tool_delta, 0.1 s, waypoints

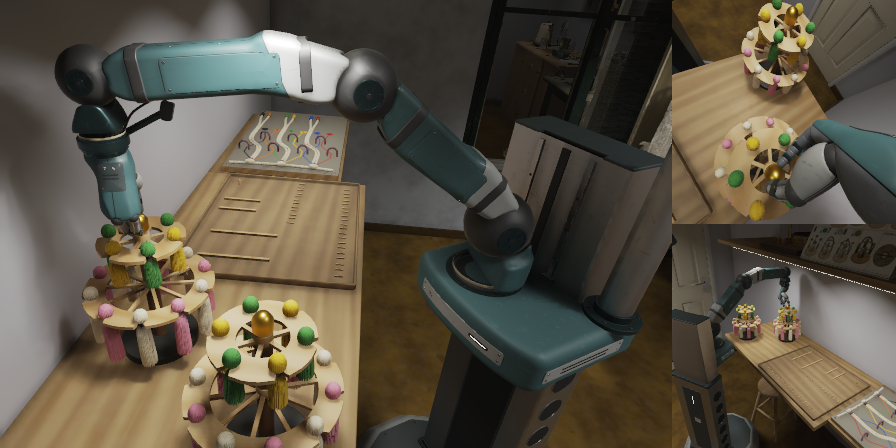R -299 383 623, -12 80 59, 17 60 -78, 11, tips 14 28 124, 16 64 126, 7 44 68. Base. Camera 658, 3 51 86, 100 -6 0

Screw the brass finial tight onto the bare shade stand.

R494498504500551567489t502508499i501493498m499500501 B500500500
